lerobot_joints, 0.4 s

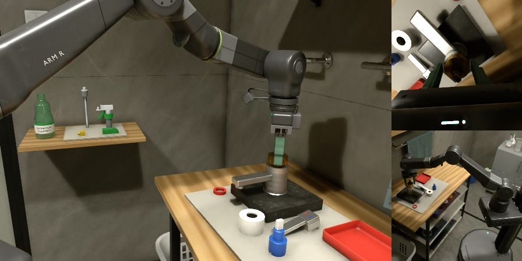R joints 21 71 34 0 75 -126, 715 -323 136, 0 0 -100, 97 26 0, 58. Torso joints 488. Camera -60 -506 410, 85 46 -26, 48 -88 1
{"j1.pos": 21.1, "j2.pos": 70.5, "j3.pos": 33.9, "j4.pos": 0.2, "j5.pos": 75.4, "j6.pos": -126.1, "grip.pos": 52, "t1.pos": 488.4}

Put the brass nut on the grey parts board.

{"j1.pos": 21.1, "j2.pos": 70.5, "j3.pos": 34.1, "j4.pos": 0.2, "j5.pos": 75.1, "j6.pos": -75.0, "grip.pos": 52, "t1.pos": 488.4}
